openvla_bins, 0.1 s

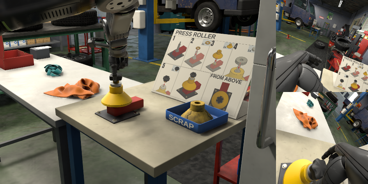R -79 -57 1034, 1 95 32, -2 -32 95, 40, tips 13 4 105, 13 76 106, 5 37 62, -9 34 55, -18 33 50. L -312 -330 1146, 84 53 -11, -33 33 -88, 81, tips 13 10 103, 18 -89 104, 3 -89 105, -11 -90 102, -24 -88 86. Base. Camera 427, -1 -95 -32

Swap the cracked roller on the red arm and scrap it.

128 129 128 128 141 133 99 128 133 128 128 123 128 128 128 128 128 128 128 128 128 128 128 128 128 128 128 128 255 128 128 128 128 128 128 128 128 128 128 128 128 128 128 128 128 128 128
